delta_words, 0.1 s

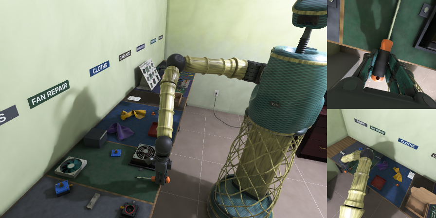R 35 813 701, 0 100 -1, 25 0 97, 30. Base. Camera 858, 3 48 88, 100 -6 0

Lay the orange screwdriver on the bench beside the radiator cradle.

R left 1 up 1 tipaway 0 open 19 B500500500
